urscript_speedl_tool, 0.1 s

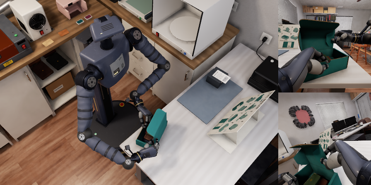R 79 1479 663, 40 31 86, 87 -42 -25, 0, tips 16 37 123, 17 53 124, 7 44 64, -10 42 57, -22 42 52. L 9 1561 801, -7 64 -77, -80 43 43, 0, tips 17 -43 123, 22 -57 125, 5 -51 126, -13 -47 121, -27 -50 109. Base. Camera 2418, -1 82 57, 100 1 0

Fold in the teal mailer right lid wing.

speedl(in_tool([0.003, 0.000, -0.006, 0.00, 0.00, 0.00]), a=5) # right
rq_move(254) # right
set_thumb([-0.010, -0.114, 0.045]) # right
set_index([-0.012, 0.105, 0.050]) # right
set_middle([0.000, 0.000, 0.000]) # right
set_ring([0.000, 0.000, 0.000]) # right
set_little([0.000, 0.000, 0.000]) # right
speedl(in_tool([0.000, 0.000, 0.000, 0.00, 0.00, 0.00]), a=5) # left
rq_move(255) # left
set_thumb([0.000, 0.000, 0.000]) # left
set_index([0.002, -0.013, 0.003]) # left
set_middle([0.000, 0.000, 0.000]) # left
set_ring([0.000, 0.000, 0.000]) # left
set_little([0.000, 0.000, 0.000]) # left
set_base([0.000, 0.000, 0.00])
